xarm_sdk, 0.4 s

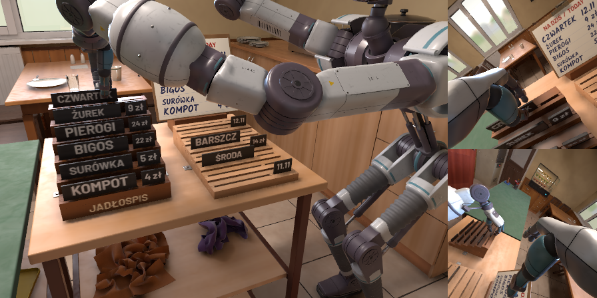R 723 -221 511, 0 0 -100, 100 0 0, 119, tips 21 -14 152, 30 130 154, 6 130 155. L 932 -78 232, 2 -11 -99, -11 99 -11, 16, tips 21 -39 153, 34 -76 155, 9 -76 155. Base. Camera 889 829 454, -28 -86 -42, -95 30 1
right.set_servo_cartesian([722.6, -220.7, 510.5, 180.0, 0.0, 90.0])
right.set_gripper_position(850)
right.move_thumb(21.3, -13.6, 151.9)
right.move_index(30.0, 129.6, 153.6)
right.move_middle(5.7, 130.3, 154.5)
left.set_servo_cartesian([931.5, -77.9, 232.2, -173.5, 0.7, -173.8])
left.set_gripper_position(113)
left.move_thumb(21.1, -39.5, 152.9)
left.move_index(33.9, -75.5, 154.5)
left.move_middle(8.7, -75.8, 154.6)
base.move(0.0, 0.0, 0.0)

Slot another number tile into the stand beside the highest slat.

right.move_thumb(21.2, -13.5, 151.9)
left.set_servo_cartesian([915.6, -81.1, 263.3, -173.4, 0.7, -173.8])
left.move_thumb(21.1, -40.0, 152.9)
left.move_index(33.9, -75.7, 154.5)
left.move_middle(8.7, -76.2, 154.6)
